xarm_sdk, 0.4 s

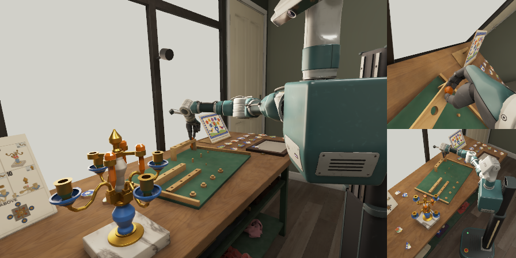R 508 -700 101, 0 0 -100, -10 -100 0, 17, tips 15 30 124, 24 61 125, 6 62 125, -10 40 60, -21 40 54. Base. Camera 248 553 399, 19 -96 -19, -98 -18 -4
arm.set_servo_cartesian([507.9, -699.5, 100.6, 179.9, 0.0, -5.7])
arm.set_gripper_position(150)
arm.move_thumb(15.0, 29.7, 124.1)
arm.move_index(23.5, 61.3, 125.2)
arm.move_middle(5.7, 61.9, 124.8)
arm.move_ring(-9.5, 40.0, 59.7)
arm.move_little(-21.2, 39.7, 54.4)
base.move(0.0, 0.0, 0.0)

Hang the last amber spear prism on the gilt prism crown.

arm.set_servo_cartesian([508.1, -699.9, 146.1, 179.8, 0.0, -5.7])
arm.set_gripper_position(18)
arm.move_thumb(16.0, 40.6, 121.2)
arm.move_index(22.6, 56.0, 123.7)
arm.move_middle(5.9, 57.0, 123.7)
arm.move_ring(-9.5, 41.0, 57.2)
arm.move_little(-21.3, 41.0, 52.0)
